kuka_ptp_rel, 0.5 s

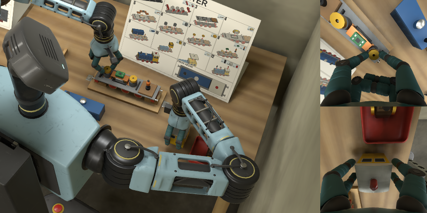R joints 74 67 -89 125 76 -82 -131, 381 -238 39, 0 0 -100, -99 -16 0, 78, tips 18 -47 131, 19 47 131, -19 47 131, -19 -47 131. L joints 102 29 -109 103 -82 75 -144, 443 76 93, 0 0 -100, -82 57 0, 19, tips 20 18 132, 19 -18 131, -19 19 81, -19 -12 104. Torso joints 675. Base. Camera -388 -540 1459, 48 24 -84, 52 -85 6

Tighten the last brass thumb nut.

R: GRIP(78.7)
L: PTP_REL {A1 -0.53, A2 -0.67, A3 0.52, A4 -0.97, A5 -0.23, A6 0.48, A7 -9.86}
L: GRIP(3.9)
L: SET_thumb({thumb_x -1.3, thumb_y 6.1, thumb_z 1.4})
L: SET_index({index_x 0.0, index_y -4.5, index_z 4.3})
